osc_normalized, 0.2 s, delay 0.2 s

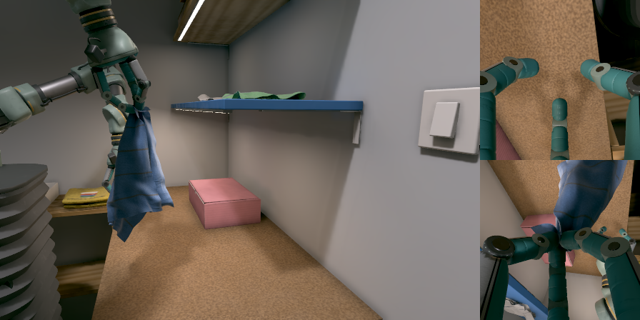R 450 -142 387, 34 18 -92, -69 72 -12, 0, tips 0 -9 143, 7 4 143, -6 0 142. L 414 103 129, 6 -15 -99, -97 -26 -2, 48, tips 0 32 146, 28 -16 147, -28 -16 147. Base. Camera 458 -804 385, 31 94 -17, 95 -31 1

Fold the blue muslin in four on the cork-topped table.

[0.000, 0.000, 0.000, 0.000, 0.000, 0.000, 0.87, 0.000, 0.000, 0.000, 0.000, 0.000, 0.000, 0.000, 0.000, 0.000, 0.000, 0.000, 0.000, 0.000, 0.000, 0.000, 0.32, 0.000, 0.000, 0.000, 0.000, 0.000, 0.000, 0.000, 0.000, 0.000, 0.000, 0.000, 0.000]
